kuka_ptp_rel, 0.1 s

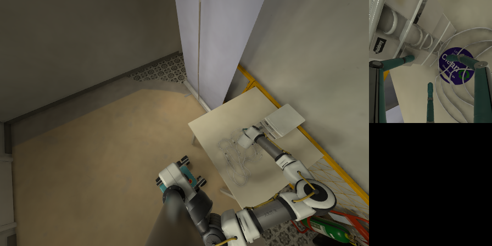R joints 114 19 -127 98 -132 57 105, 722 -57 837, 74 -4 -67, -67 3 -74, 90, tips 0 -51 199, 44 26 200, -45 25 200. Torso joints 277. Base. Camera 100 40 1777, 23 30 -93, 79 -62 -1

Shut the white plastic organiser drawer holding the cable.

PTP_REL {A1 -0.39, A2 -0.11, A3 0.00, A4 -0.99, A5 0.15, A6 -0.55, A7 -0.58}
GRIP(89.5)
SET_torso({t1 1.4})
